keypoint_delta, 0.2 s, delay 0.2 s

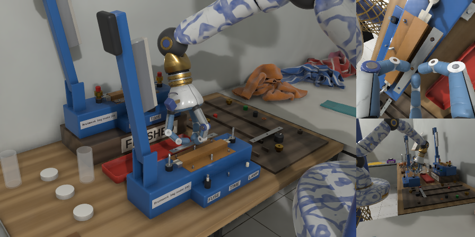R 50 443 782, 23 93 -30, -60 38 70, 15, tips 0 -19 133, 11 7 131, -12 7 131. Base. Camera 528, 1 43 90, 100 -3 0

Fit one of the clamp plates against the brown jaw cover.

R500510500497502503503499497t500503498i499499499m501499499 B500500500
